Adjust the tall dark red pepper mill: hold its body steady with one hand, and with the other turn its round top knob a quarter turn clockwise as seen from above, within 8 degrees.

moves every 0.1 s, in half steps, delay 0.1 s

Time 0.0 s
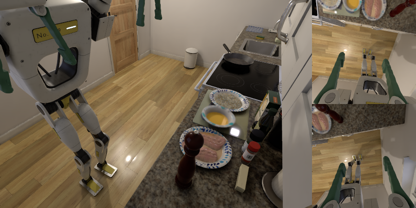C539 R442545329500600500449500414124e370473346 L497542437500600500449500414124e464471503

hold
R502510499 L502510499
R508542495503500505500e520528487 L507536496502500503500e519526492
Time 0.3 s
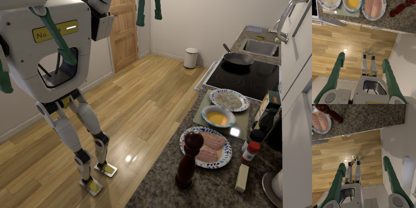C539 R442546329500600500449500414124e370473346 L497542437500600500449500414124e464471503

R520584490507500510500e544558476 L518576491505500508500e541556478
R526620485509500513500e557582463 L526612485509500513500e559580469
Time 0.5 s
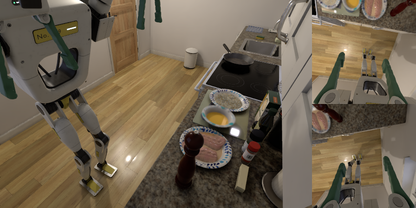C539 R443552329498600502449500414124e372475344 L497548436499600501449500414124e466473503

R526610485508500512500e546576468 L530606483506500513500e552576473
R517598489505500511500e540572474 L520594487507500510500e544570476
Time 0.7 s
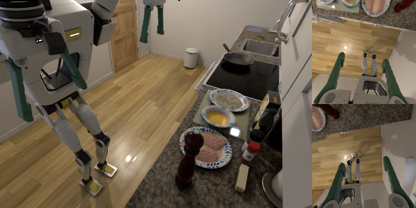C539 R446565327493600505449500414124e378484340 L501560434493600504449500414124e473481499

R507580496503500508500e532564479 L508578495504500507500e535564480
R502568499503500505500e526558485 L502566499503500505500e526558485
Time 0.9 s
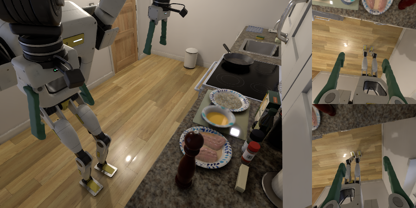C539 R448575326489599506449500414124e383492337 L503570433490599506449500414124e478489496

R502550499502500503500e518548495 L502548499502500503500e511548488
R503522498501500502500
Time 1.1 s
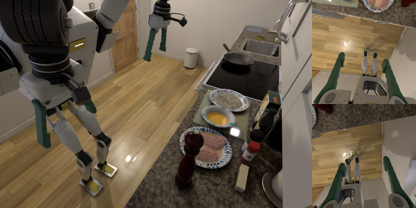C539 R448582326487599508449500414124e386498335 L503577433488599507449500414124e481496495

L503502498
R500498500
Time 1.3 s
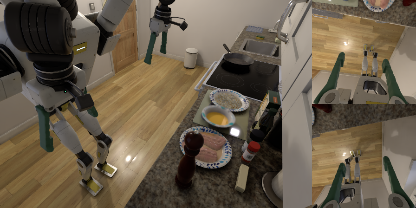C539 R449583325487599508449500414124e387502335 L504578433488599507449500414124e481499494

hold
hold
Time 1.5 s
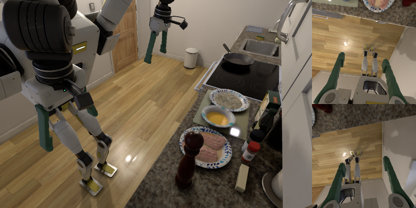C539 R449583326487599508449500414124e387501336 L503578433488599507449500414124e481498494

R511506495501496494500 L510514489494504499500e509504511
R523508492501492487500 L516524477488510496500e521512522
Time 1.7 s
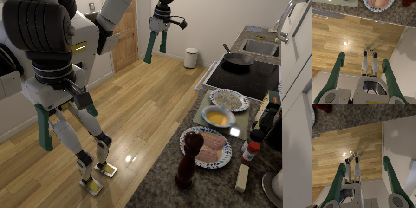C539 R449583326487599508449500414124e387501335 L503578433488599507449500414124e481498494

R532510491501488480500 L521534467483514492500e533522529
R539510491500484474500 L525538458479518490500e541528533
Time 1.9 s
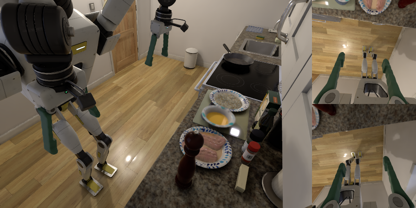C539 R452584325492599508453503412124e385502333 L506581430490599503445497417124e483499496

R546510489499482469500 L529544453475520488500e549538535
R550512489501480468500 L533548448473522489500e555548536
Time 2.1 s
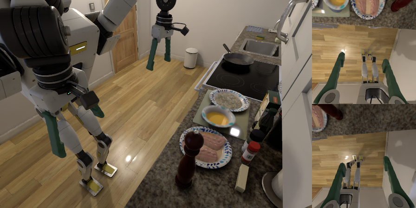C539 R456585324502600507459508409124e382504329 L508586425494600495439493421124e487502498

R550514489503480467500e463548436 L533550448471522488500e560560533
R553512489501480466500e465558432 L533548445471522488500e557562532
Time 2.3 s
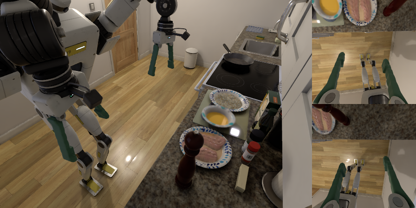C539 R461587323513599508467512406124e378507324 L512591420497599486432488427124e492507501

R550514489501480466500e468560437 L532548446471522488500e556570528
R549512492501480466500e471560445 L530548447472522487500e551570524
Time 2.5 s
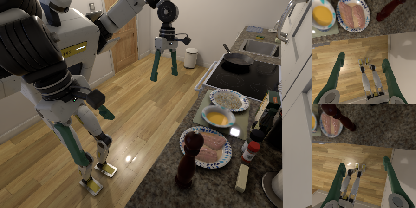C539 R467588322524597510476516404124e374513317 L515596414500597476426484435124e498514504

R549512492503482467500e475564447 L530548447472522487500e541562523
R551512493501482468500e478566452 L529548445471522488500e533556521
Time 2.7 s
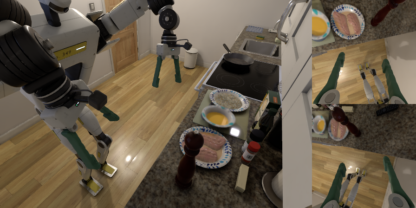C539 R472589321535593513485519403124e371519311 L518601408502594467420482443124e504521507

R551510493500480467500e479566457 L529546445471522488500
R550512496501480466500 L529548445472522487500
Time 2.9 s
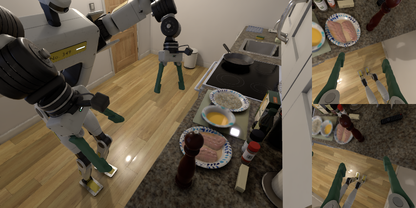C539 R478591320544588516494520402124e370525306 L521606402503590457415480451124e507527508

R548510497503480467500 L528546444472522487500
R548512500503480467500 L526548445472522487500
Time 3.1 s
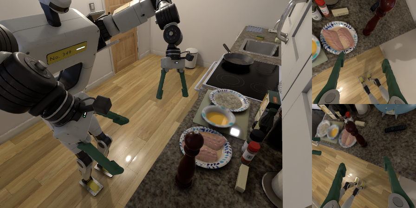C539 R483592319553582520504521402124e367532302 L524611396503586448410480461124e510532510

R550512500501480466500 L524548446471522488500
R549514502501480466500 L523546444471522488500
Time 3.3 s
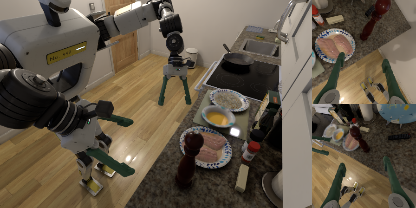C539 R488593319561576524514520403124e366537299 L527616390502580440407480470124e513539510

R548514504501480468500 L524546441472522487500
R548512504501482468500e502528492 L521546441472522487500e516564487
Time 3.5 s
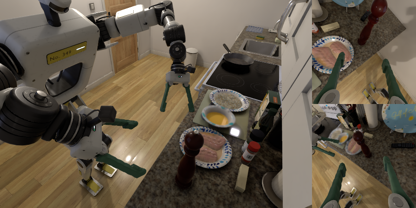C539 R493594320567568529523518404124e365543297 L529621384500573432404482480124e516546510

R549512509501482466500e504546488 L518546440471522488500e513566484
R548510512501480466500 L516544440470522486500
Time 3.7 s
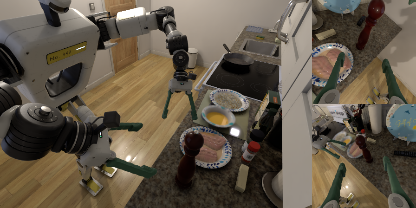C539 R499595320572560534532515406124e365546296 L532625378498567426402485489124e517553508

R545516511503480467500 L513546439472522487500
R545512514503480467500 L509540437472522487500
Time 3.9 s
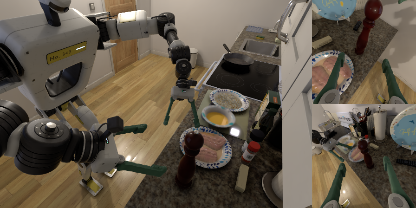C539 R504596322576551540540511409124e367552295 L533630371494559419401489499124e518560506

R537512516502484470500 L505534442475520488500
R530510516501486476500 L502528451479518490500
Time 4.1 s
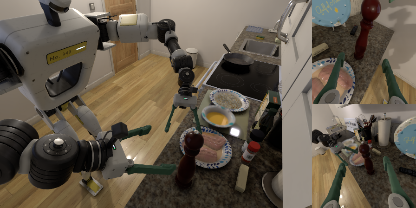C539 R509598323578542546548507412124e369558294 L534634365490551415401493508124e519568502

R521504515501490480500 L498520463483512492500
R515504512500492486500 L495514474488508496500
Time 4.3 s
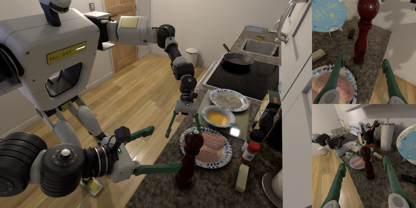C539 R512599325579535550552503415124e371562294 L534637360486546412401497514124e518574497

L496506486493504497500
R502502503501498497500
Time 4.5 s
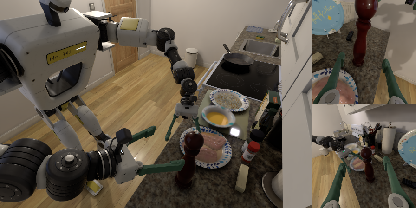C539 R513599326580532552554500416124e373565294 L534638357485543411401499517124e518578495

hold
hold
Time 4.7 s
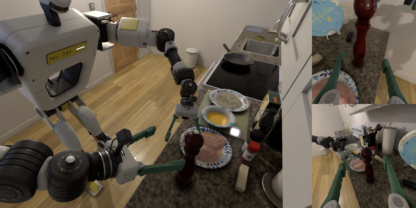C539 R513599326579531552555500416124e373565294 L534638357485542411401500517124e518579495

R513502506 L504508488
R528508510 L507516471
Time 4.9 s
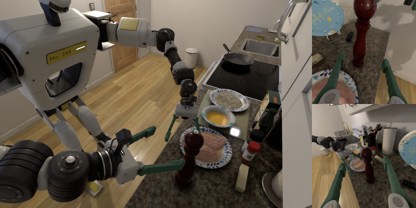C539 R513599326580531552555500416124e373565294 L534638357485542411401500517124e518579495

R540514514 L510522457
R543514515 L510524453
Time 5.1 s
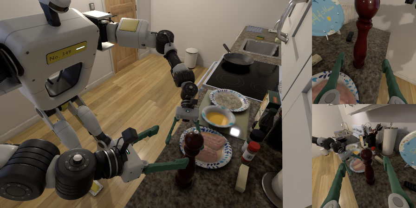C539 R518601328579531552555500416124e378566296 L535641352485542411401500517124e516581488

R544514517500502500500 L506526451
R544514519e544504517 L503524450
